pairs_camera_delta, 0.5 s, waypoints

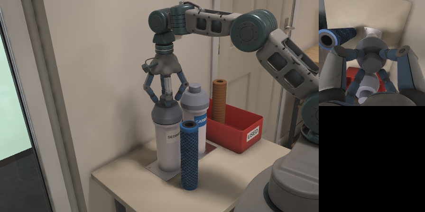R 25 -31 1033, 5 90 43, -12 -43 90, 56, tips 0 -38 157, 38 0 157, 0 38 157, -38 0 157. Camera 716, -5 -90 -43

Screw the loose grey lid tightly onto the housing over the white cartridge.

position x=+0 y=+0 z=+0 rotation rx=-3.2 ry=-58.0 rz=-27.9 grip=-1 thumb thumb_x=+0 thumb_y=+1 thumb_z=+0 index index_x=-1 index_y=+0 index_z=+0 middle middle_x=+0 middle_y=+0 middle_z=+0 ring ring_x=+0 ring_y=+0 ring_z=+0
